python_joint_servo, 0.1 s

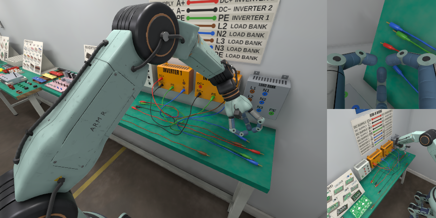R joints 15 36 80 -43 59 -65, 514 -298 92, -11 -61 -79, 21 76 -62, 17, tips 0 -17 133, 14 8 132, -14 8 133. Torso joints 189. Camera -2 -275 519, 66 47 -58, 55 -84 -6
arm.servo_j([0.254, 0.630, 1.398, -0.745, 1.024, -1.140])
arm.gripper.move(0.017)
arm.move_thumb(0.000, -0.017, 0.133)
arm.move_index(0.014, 0.008, 0.132)
arm.move_middle(-0.014, 0.008, 0.133)
torso.move(0.189)

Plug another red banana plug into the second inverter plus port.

arm.servo_j([0.272, 0.728, 1.332, -0.720, 1.044, -1.109])
arm.move_index(0.015, 0.008, 0.133)
arm.move_middle(-0.014, 0.009, 0.133)
